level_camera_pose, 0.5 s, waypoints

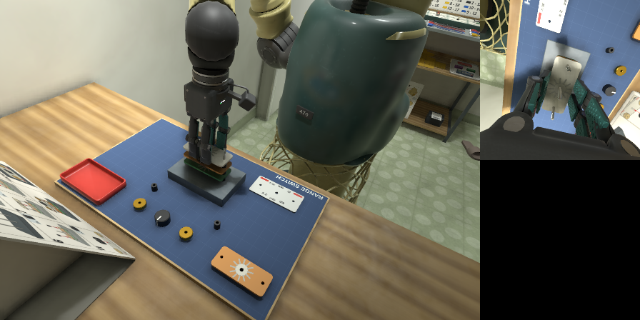R -31 379 475, 0 100 0, -52 0 -85, 43. Camera 1291, 6 65 76, 100 -10 0
R492595369500600500448500415043

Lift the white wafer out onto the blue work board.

R498581364500600500448500415033
